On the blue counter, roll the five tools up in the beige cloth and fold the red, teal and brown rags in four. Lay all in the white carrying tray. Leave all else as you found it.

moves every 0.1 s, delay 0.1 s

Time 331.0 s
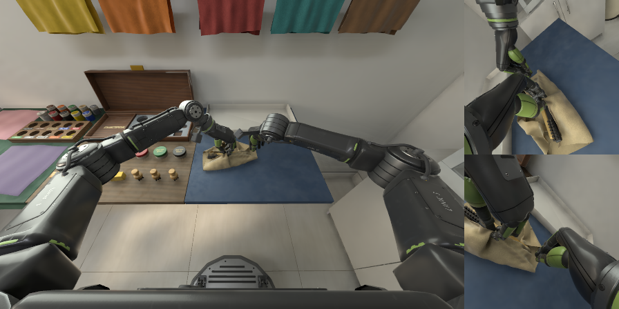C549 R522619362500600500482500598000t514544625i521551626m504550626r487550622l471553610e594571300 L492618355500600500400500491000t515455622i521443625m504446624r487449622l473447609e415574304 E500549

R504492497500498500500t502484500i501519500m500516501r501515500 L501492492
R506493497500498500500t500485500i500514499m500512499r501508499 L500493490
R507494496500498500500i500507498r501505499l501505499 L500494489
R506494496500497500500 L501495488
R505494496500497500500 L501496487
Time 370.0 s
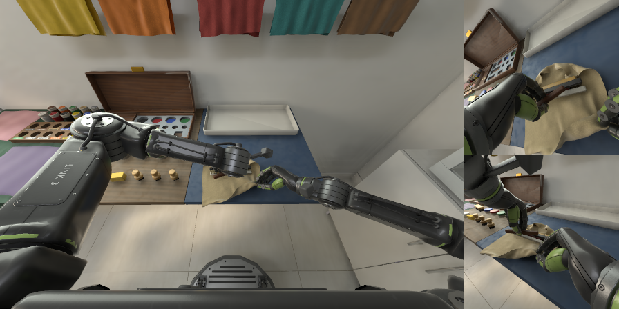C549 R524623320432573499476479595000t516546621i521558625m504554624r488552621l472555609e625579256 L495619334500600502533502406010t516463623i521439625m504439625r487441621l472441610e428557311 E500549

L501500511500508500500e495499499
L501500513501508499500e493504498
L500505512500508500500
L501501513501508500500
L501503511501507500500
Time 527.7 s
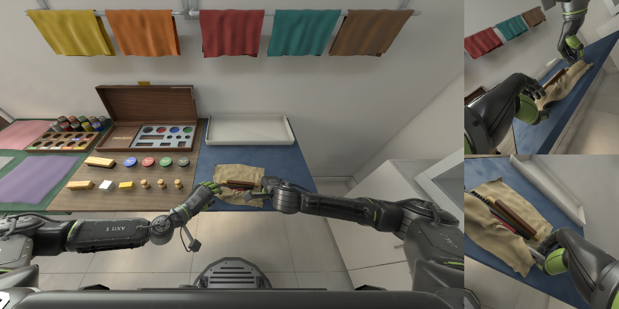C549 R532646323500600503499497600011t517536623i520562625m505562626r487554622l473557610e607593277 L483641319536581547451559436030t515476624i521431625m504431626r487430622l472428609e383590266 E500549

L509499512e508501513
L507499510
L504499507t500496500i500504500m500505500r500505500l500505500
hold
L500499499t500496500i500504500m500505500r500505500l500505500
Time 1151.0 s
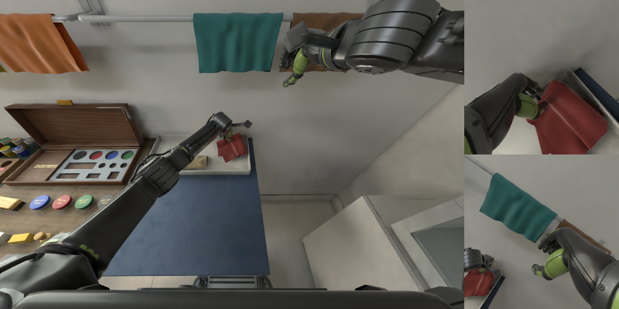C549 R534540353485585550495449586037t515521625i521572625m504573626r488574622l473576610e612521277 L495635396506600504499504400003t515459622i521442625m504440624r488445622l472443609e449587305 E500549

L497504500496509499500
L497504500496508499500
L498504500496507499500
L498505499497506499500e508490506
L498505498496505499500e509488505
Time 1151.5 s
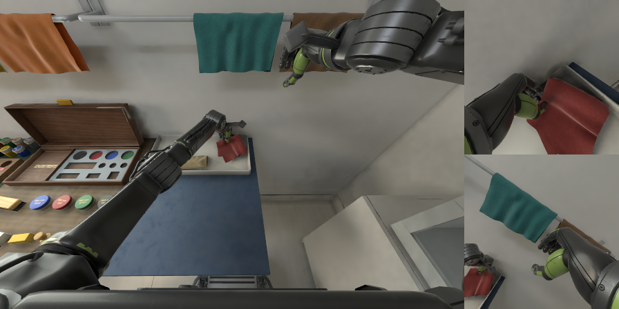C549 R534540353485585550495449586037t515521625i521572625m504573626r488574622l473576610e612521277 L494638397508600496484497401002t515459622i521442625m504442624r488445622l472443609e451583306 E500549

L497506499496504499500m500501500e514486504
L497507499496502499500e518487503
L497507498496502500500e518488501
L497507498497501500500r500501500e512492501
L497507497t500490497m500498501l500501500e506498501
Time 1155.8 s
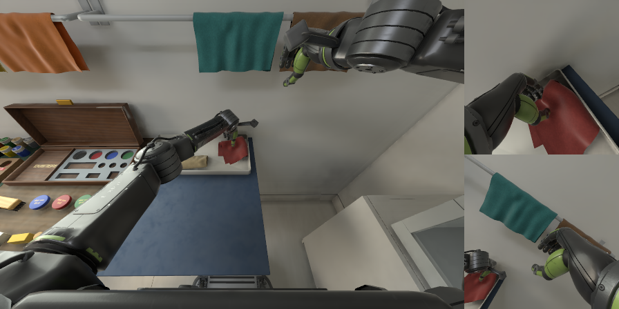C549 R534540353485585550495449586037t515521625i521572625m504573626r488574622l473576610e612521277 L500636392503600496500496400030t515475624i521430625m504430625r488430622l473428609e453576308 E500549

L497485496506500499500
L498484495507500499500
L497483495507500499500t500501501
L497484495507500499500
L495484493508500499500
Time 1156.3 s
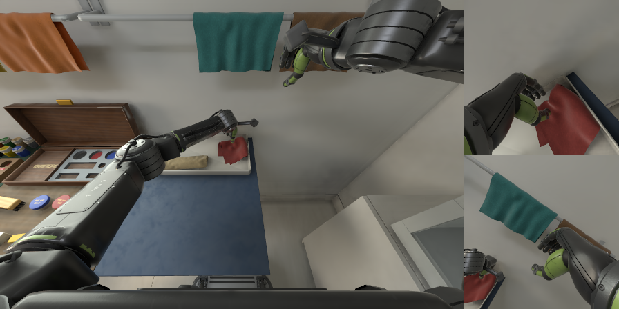C549 R534540353485585550495449586037t515521625i521572625m504573626r488574622l473576610e612521277 L499628391505600508500508400032t515477624i521430625m504430625r488429622l473428609e442575309 E500549

L493484490509501499500
L491484488508501498500
L490485486508500498500
L490486487507500499500e478498496
L492489490505500500500
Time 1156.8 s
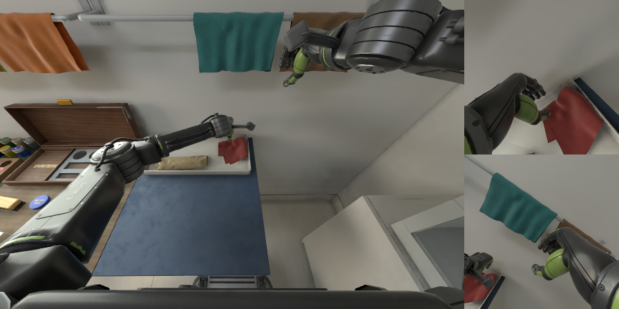C549 R534540353484585550495449586037t515521625i521572625m504573626r488574622l473576610e612521277 L496620386507597524500524403032t515477625i521430625m504430625r488429622l473428609e429576308 E500549

L495493494503500500500
hold
hold
hold
L500502493497499500500t500498499i500499500r500502500l500501500
L501505487494497500500t501493499i500501500m500501500r500504500l500504500
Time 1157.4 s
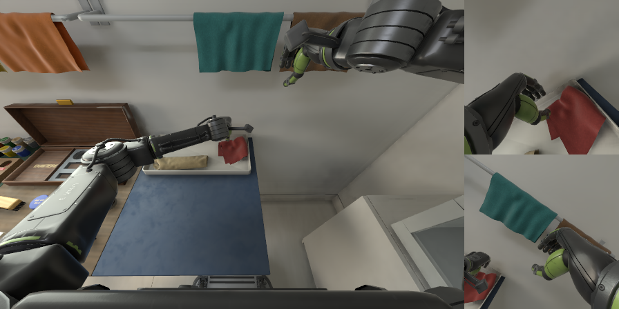C549 R534540353485585550495449586037t515521625i521572625m504573626r488574622l473576610e612521277 L494618384507596527500528404032t515477625i521430625m504430625r488429622l473428609e424575307 E500549

L502507483491496500500t500496500i500504500m500504500r500504500
L502508482490495501500t500497500m500505500r500505500l500505500
L502510481490495501500t500498500i500504500m500505500
L502511481490495500500t500497500i500504500m500505500r500503500l500503500
L502510483490495501500t500499500i500499500m500501500
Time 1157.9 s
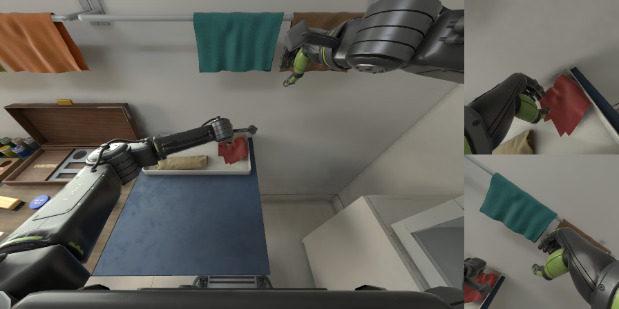C549 R534540353485585550495449586037t515521625i521572625m504573626r488574622l473576610e612521277 L495623376505599512507512401022t515471624i521434625m504434625r488435622l473433609e427576307 E500549

L502510486490495501500t500495499i500502500m500501500r500502500l500502500
L503510488490495501500t500498500i500502500m500501500r500501500e511499502
L503510490491494501500t500497500i500502500r500501500
L503509492492494502500t500501501i500502500
L504510492491495502500t500497499m500502499
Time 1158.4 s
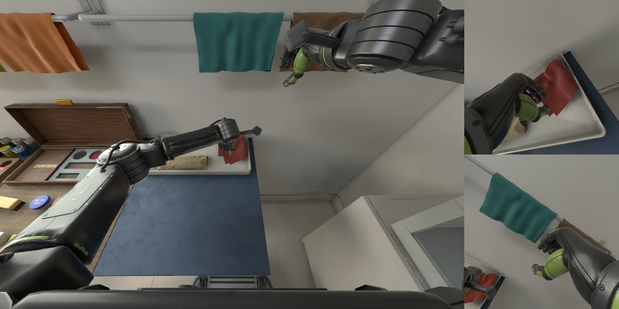C549 R534540353485585550495449586037t515521625i521572625m504573626r488574622l473576610e612521277 L497629368503600495517494402015t515467624i521437625m504437625r488438622l473436609e432577308 E500549

L504510494492495502500t500501500i500499500m500501500
L503510494493495502500t499500500i500499500
L502508495495496502500i500501500
L501507496497498501500t500501500
L500508498
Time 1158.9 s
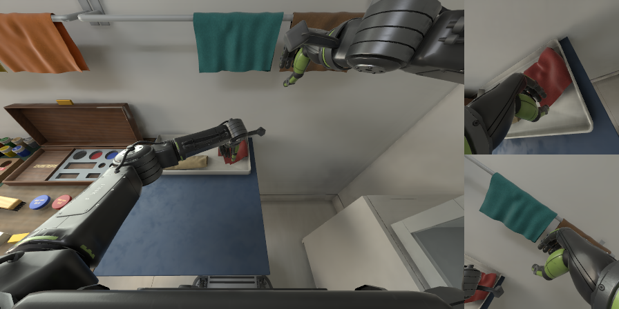C549 R534540353485585550495449586037t515521625i521572625m504573626r488574622l473576610e612521277 L499635364500598481527481405014t515467624i521437625m504439625r488438622l473436609e440579308 E500549

L500508498499500500500
L500507498
L500506499
L499505499
L499504499
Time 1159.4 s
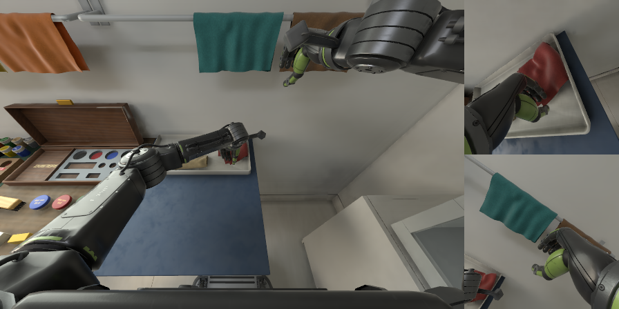C549 R534540353485585550495449586037t515521625i521572625m504573626r488574622l473576610e612521277 L500640364500598479527479406014t515468624i521439625m504439625r488438622l473436609e442581307 E500549

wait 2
Li500499501
Li500498501
L499501498500500500500
L498501498
Li500497501
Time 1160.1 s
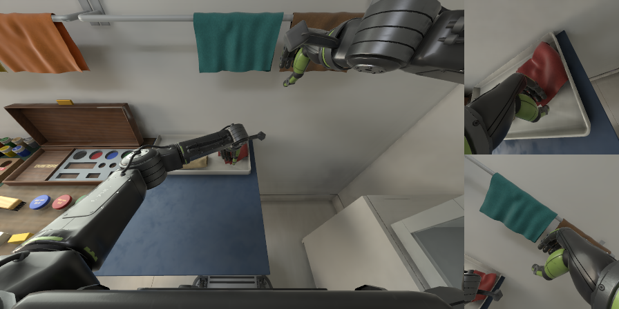C549 R534540353485585550495449586037t515521625i521572625m504573626r488574622l473576610e612521278 L500640364500598480527480406014t515468624i521440625m504439625r488438622l473436609e442581307 E500549

L496502499500501500500
L495502499
L494502499499502500500i500496501
L493502500499503500500
L491502501500503499500i500495501
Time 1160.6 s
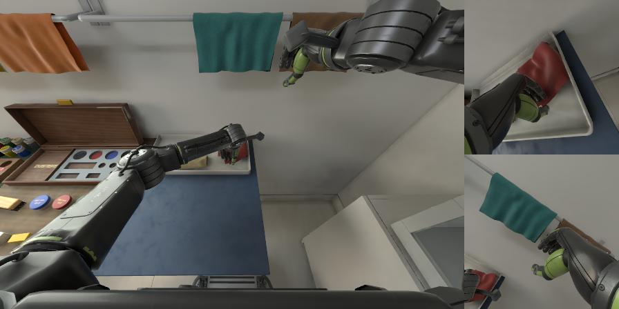C549 R534540353485585550495449586037t515521625i521572625m504573626r488574622l473576610e612521278 L498640365500598479524480405013t515468624i521441625m504439625r488438622l473436609e441581307 E500549

L490501501500503499500
L490501501499503500500i500494501
L490501501499504500500i500494501
L489501502500504499500i500494502
L489501502500504499500i500494502
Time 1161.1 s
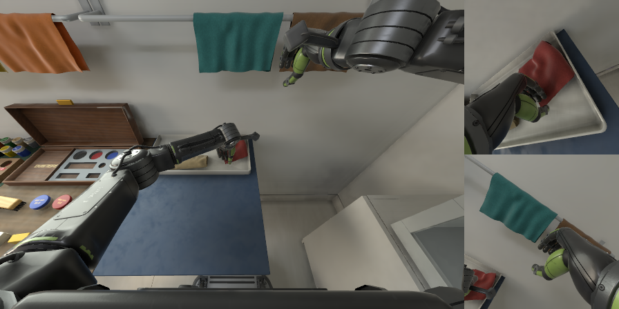C549 R534540353485585550495449586037t515521625i521572625m504573626r488574622l473576610e612521278 L495640366500598479518480404014t515468624i521440625m504439625r488438622l473436609e436581307 E500549

L490502501500504499500i500494502
L490502501500503500500
L492502501499502500500
L493502501499502500500
L494502500
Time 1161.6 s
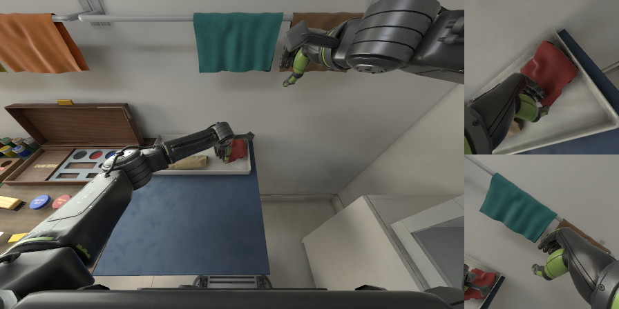C549 R534540353485585550495449586037t515521625i521572625m504573626r488574622l473576610e612521278 L492640367500598479511479403014t515468624i521439625m504439625r488438622l473436609e432581306 E500549

Li500494502
hold
Li500493501
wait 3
Li500494502
hold
hold
L497502501500501500500
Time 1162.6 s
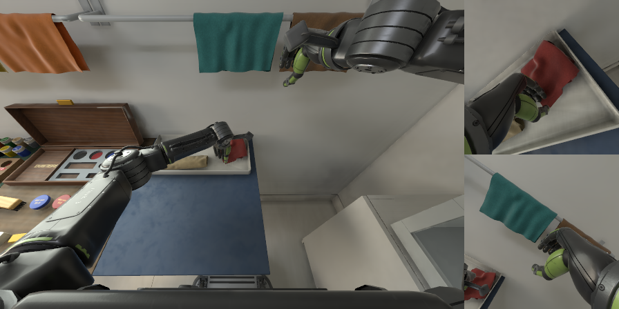C549 R534540354485585550495449586037t515521625i521572625m504573626r488574622l473576610e612521278 L491640367500598480510480403014t515468624i521439625m504439625r488438622l473436609e431581306 E500549

L496502503501502500500
L496502504502503500500
L497502504502503500500
L497501505501503500500
L497501505501503499500i501492502e499497501
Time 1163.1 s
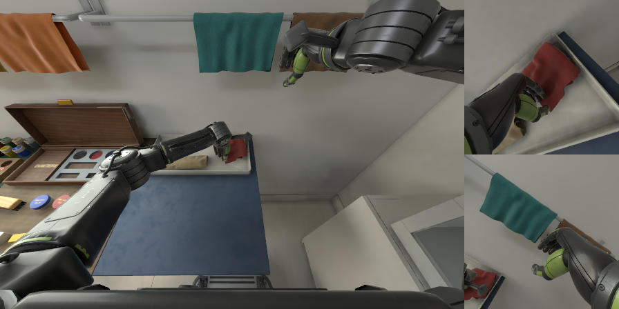C549 R534540354485585550495449586037t515521625i521572625m504573626r488574622l473576610e612521278 L491640369500598482506482402014t515468624i521440625m504439625r488438622l473436609e431581306 E500549

L497501505501503499500
L498501505501503500500
L498501505501503500500i501491502
L498501505501503499500
L498500505501503499500i500491502
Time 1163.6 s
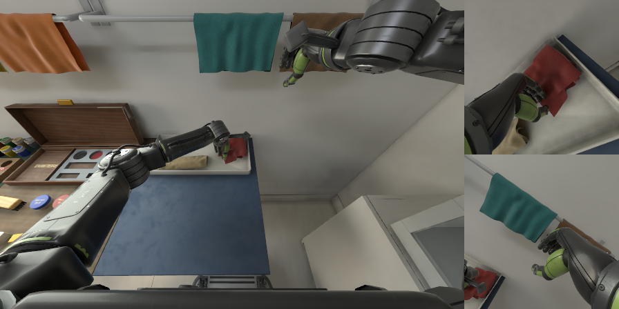C549 R534540354485585550495449586037t515521625i521572625m504573626r488574622l473576610e612521278 L490640372500599484500484401014t515468624i521440625m504440625r488438622l473436609e431580307 E500549

L498500505502503500500
L498500504502503500500m500498501
L498500504501503500500
L498500504
L498500503500501500500
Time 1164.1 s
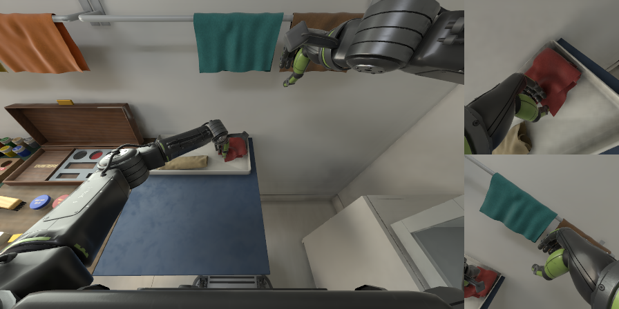C549 R534540354485585550495449586037t515521625i521572625m504573626r488574622l473576610e612521278 L490640375500599486494486401015t515468624i521438626m504439625r488438622l473436609e430580307 E500549

hold
Li501493500
hold
hold
Li500496501m500498500
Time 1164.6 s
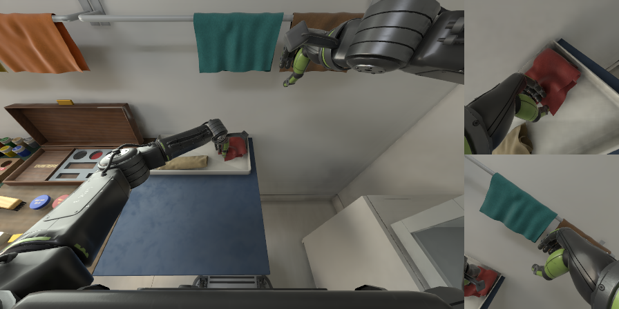C549 R534540353485585550495449586037t515521625i521572625m504573626r488574622l473576610e612521278 L490640375500599486493486401016t515468624i521436625m504439625r488438622l473436609e431580307 E500549

L499499499
L500496497500500503500i500498501
L501492495500499506500i500498501
L503490493499499507500i500500501m500501500
L503490491499499507500i500504500
L502494490499499507500i500505499
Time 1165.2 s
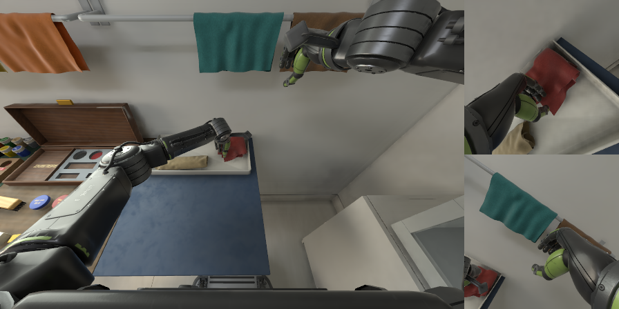C549 R534540353485585550495449586037t515521625i521572625m504573626r488574622l473576610e612521277 L490638373493599485495485401018t515468624i521434626m504437625r488438622l473436609e433578307 E500549

L502498489499499506500
L503499489500499506500
L502499489500499506500
L502500490499499504500
L501500492499500502500
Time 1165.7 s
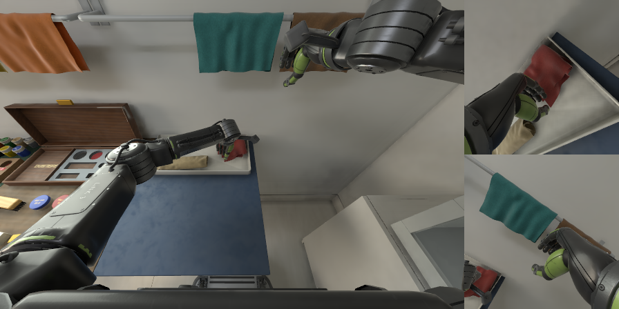C549 R534540353485585550495449586037t515521625i521572625m504573626r488574622l473576610e612521277 L492637368481597484499483401015t515468624i521438625m504438625r488438622l473436609e436577308 E500549

L500502494500500501500
L499504496
L498506497
L498506498
L498505498
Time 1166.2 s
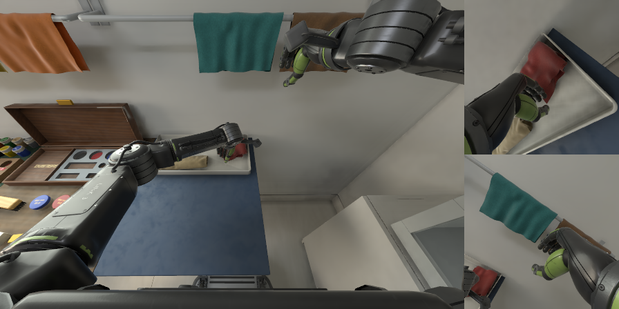C549 R534540353485585550495449586037t515521625i521572625m504573626r488574622l473576610e612521277 L492639366479596483500483401015t515468624i521438625m504438625r488438622l473436609e437578308 E500549

L499503498
L498501498
L497501498
L495501499
L494501499
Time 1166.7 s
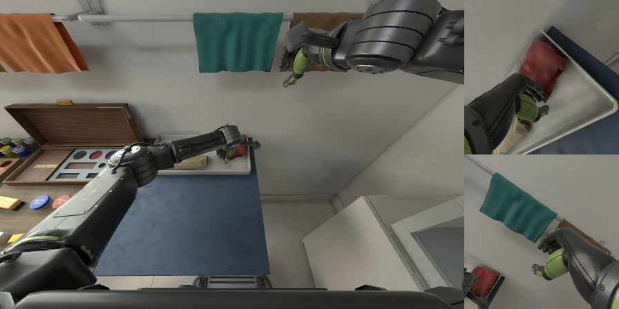C549 R534540353485585550495449586037t515521625i521572625m504573626r488574622l473576610e612521277 L491640366480597484500483401015t515468624i521438625m504438625r488438622l473436609e436579308 E500549

L492501499i499500500
L491501499e495497501
L490501500
L489500500
L489500500i500498501
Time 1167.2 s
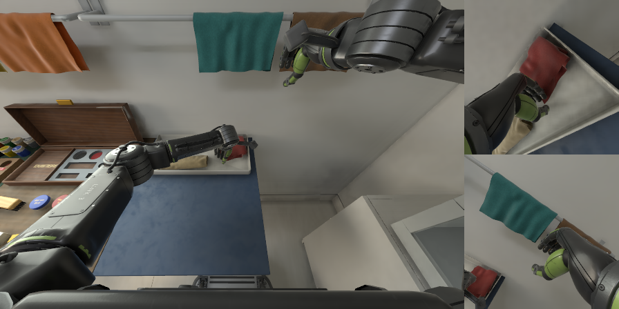C549 R534540353485585550495449586037t515521625i521572625m504573626r488574622l473576610e612521278 L488640366480597483500483401014t515468624i521441625m504438625r488438622l473436609e434578308 E500549

L490500500i500497501
L491500500
L492500500
L492500500i500496501
L493500500
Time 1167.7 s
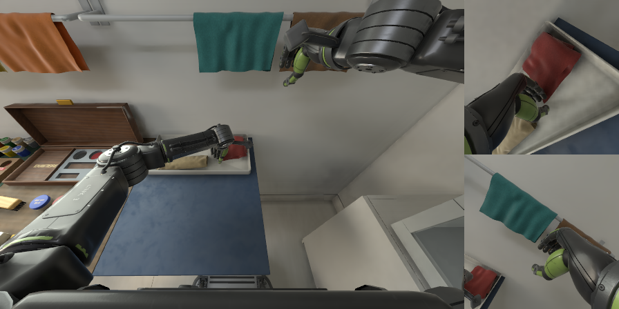C549 R534540353485585550495449586037t515521625i521572625m504573626r488574622l473576610e612521278 L484640366480596483500483401014t515468624i521440625m504438625r488438622l473436609e430578307 E500549

Li501496501
hold
hold
hold
L498501501i500496502
L498501503i500495502
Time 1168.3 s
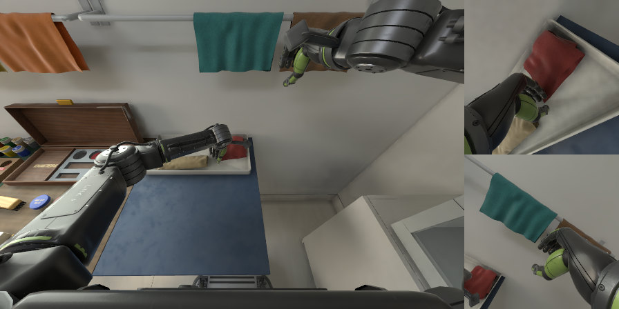C549 R534540353485585550495449586037t515521625i521572625m504573626r488574622l473576610e612521278 L483640367480596483500483401014t515468624i521440625m504438625r488438622l473436609e429578307 E500549

L498500504
L498500505
L498500506i500492502
L498500506
L498500506i500491501
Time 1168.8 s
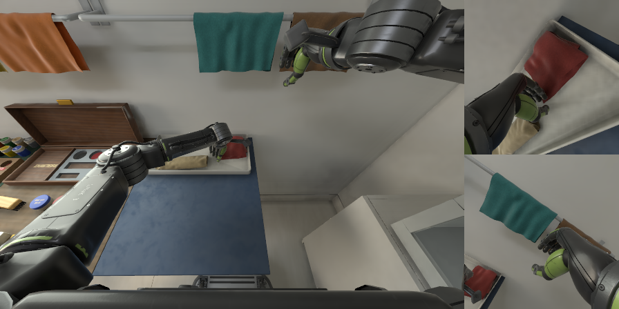C549 R534540354485585550495449586037t515521625i521572625m504573626r488574622l473576610e612521278 L483640369479596483500483402013t515468624i521441625m504438625r488438622l473436609e431578308 E500549

L499500506
L499500506i500491501
L499500506
L499499505i501492502
L499498503
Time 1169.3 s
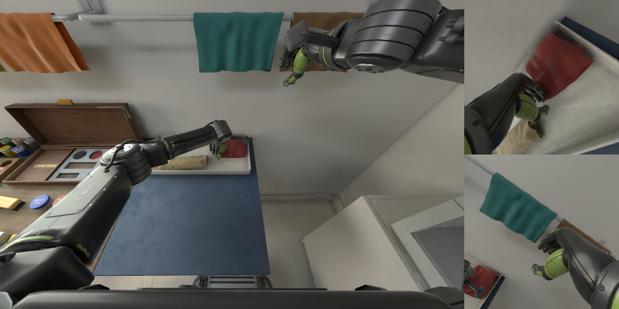C549 R534540353485585550495449586037t515521625i521572625m504573626r488574622l473576610e612521278 L483640372479596483500483402015t515468624i520439625m504438625r488438622l473436609e433578308 E500549

L499494501
L499489500t500501500m500499500r500499500l500499500
L497484497502500499500i500499500
L495480493504500497500t500503500i500503499m500497500r500497500l500497500
L492479488506499495500i500504499m500498500r500498500
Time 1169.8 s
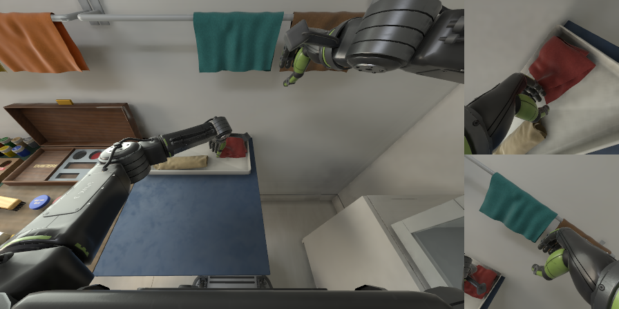C549 R534540353485585550495449586037t515521625i521572625m504573626r488574622l473576610e612521277 L482636373480597484500484401019t515469624i521431627m504438625r488437622l473435609e431576308 E500549

L490478484508499494500t500504500i500501499m500497500r500497500l500497500e467494493
L489478482509500494500
L489477482509500494500t500503500i500497500m500496500r500496500l500497500
L489476482508500494500
L489475482508501494500t500503500i500497500m500496500r500496500l500496500
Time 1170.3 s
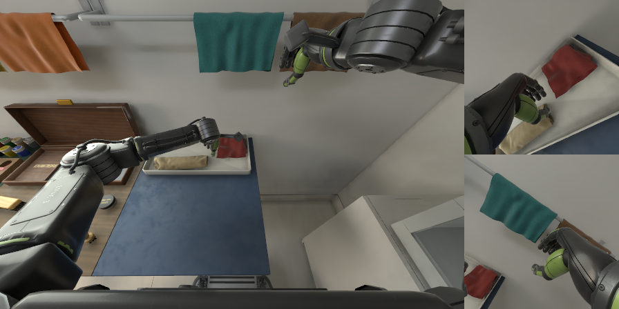C549 R534540353485585550495449586037t515521625i521572625m504573626r488574622l473576610e613521277 L478625366490599499500499400025t515473624i521433625m504434625r488433622l473431609e415574304 E500549

L489473482509502494500
L489472481509503495500t500504500i500497500m500497500r500497500l499497500
L489472482508503495500e475491486
L489474483508503496500t500503500i500497500m500498500r500498500l500497500e476490486
L491478485507502497500l500498500
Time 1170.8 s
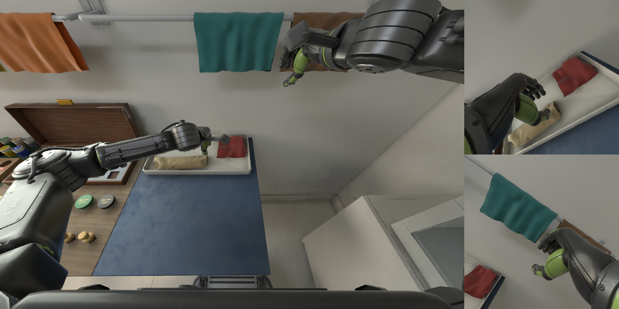C549 R534540353485585550495449586037t515521625i521572625m504573626r488574622l473576610e613521277 L472611357501599516497516401034t515477624i521429626m504429625r488428622l472427609e399571296 E500549

L493483488505502497500m500499500r500499500
L496490493
hold
L500499499500500500500
hold
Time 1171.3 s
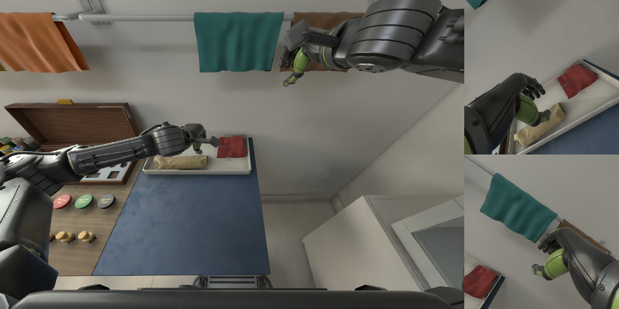C549 R534540354485585550495449586037t515521625i521572625m504573626r488574622l473576610e613521278 L470603352505597524495524403037t515479624i521427625m504427625r488427622l472425609e393568292 E500549

L500497499
R499496498 L501488499502500499500
R499494499 L502476498505501499500
R499492499 L502466497507501498500
R498491499 L503460497508500498500
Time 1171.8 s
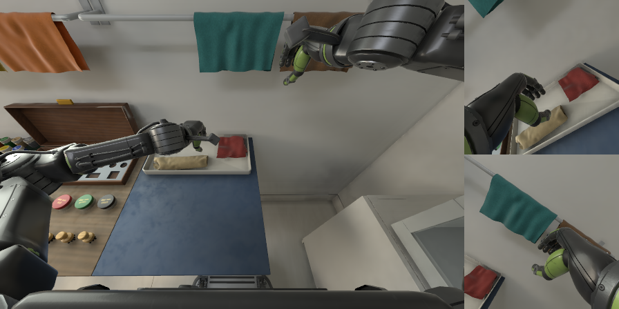C549 R534539354485585550495449586037t515521625i521572625m504573626r488574622l473576610e612520278 L470598352506596527494528404037t515479624i521427625m504427625r488427622l472425609e392567291 E500549

R498489499 L503456497508500498500e499483503
R498488499 L504452497508501498500e501480504
R498488499 L504451497508501498500e502480504
R498488499 L505450497507501498500e503481505
R498487500 L504450498505501498500e504479505
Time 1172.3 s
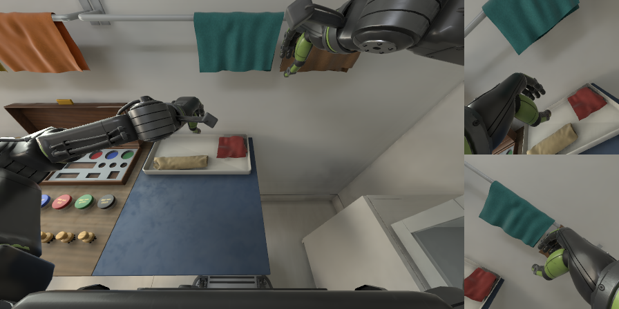C549 R533534354485585550495449586037t515521625i521572625m504573626r488574622l473576610e611518278 L472574351510590541495542409037t515479624i521427625m504427625r488427622l472425609e392558293 E500549

R498486500e498496501 L504452498504500499500e506478506
R498485500499500500500e495492500 L504454499e509477508
R498485500 L504455501e510477507
R498483501 L504453502e510475506
R497482501500500500500 L504452503
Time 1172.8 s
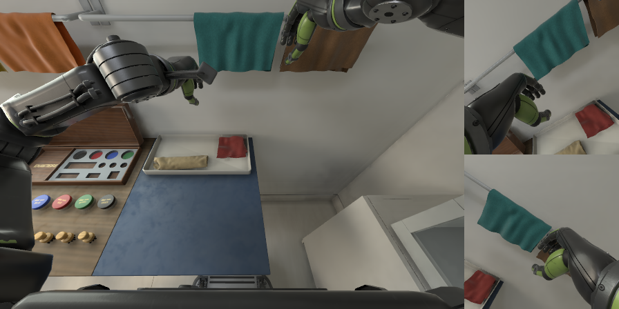C549 R532527354485586549495450587037t515521625i521572625m504573626r488574622l473576610e609514278 L474549351512588547495548412037t515479624i521427625m504427625r488427622l472425609e396546296 E500549

R497480502499500500500 L504452504
R498480502 L503454505
R497480503499500500500 L503457506
R497481504498500500500 L503460506
R497482504498500500500 L503465507
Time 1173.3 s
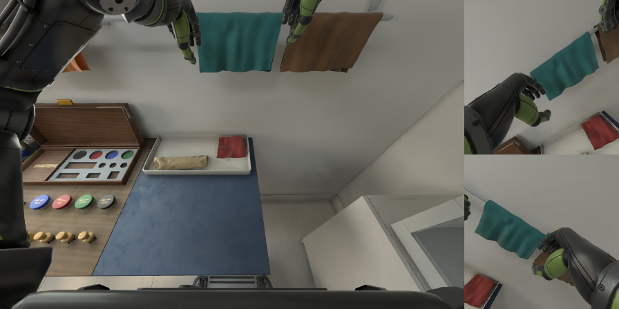C549 R530517356485587547495452587037t515521625i521572625m504573626r488574622l473576610e605510279 L477524354512588546495547412037t515479624i521427625m504427625r488427622l472425609e404533299 E500549

R497482505498500500500 L502469508e513481500
R497483509497500500500 L502474511499500500500
R497484512497500500500 L502477515497500500500
R497485517496500500500e482491509 L501479520496500500500
R497486521495500500500e478491511 L501482522494500500500
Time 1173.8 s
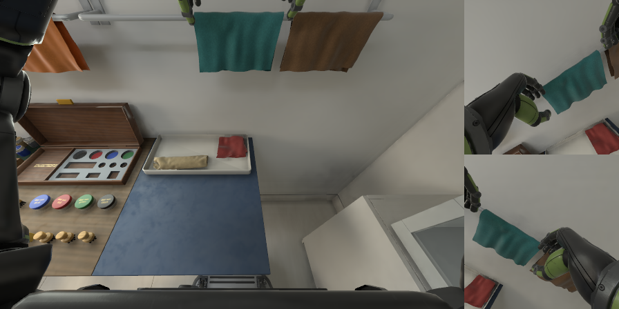C549 R529508361485589542495456590037t515521625i521572625m504573626r488574622l473576610e598506282 L478508360512589544494545411037t515479624i521427625m504427625r488427622l472425609e412523300 E500549

R497489523494500500500e476494513 L501486523493499500500
R498493522494500500500 L501491522493499500500
R499497521494500500500 L500497521494500500500
R499501521494500500500 L500501521494500500500
R499504521494500500500 L500505521494500500500
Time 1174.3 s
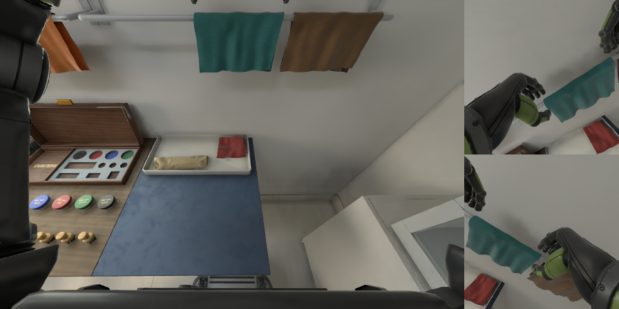C549 R528504373485594531494468594037t515521625i521572625m504573626r488574622l473576610e585503288 L479502372512594532494532406037t515479624i521427625m504427625r488427622l472425609e424516301 E500549

R499506520494501500500 L500507520494500500500
R499507517495501500500 L499506517495500500500
R499505512496500500500 L499504512496499500500
R500502506
L500499499
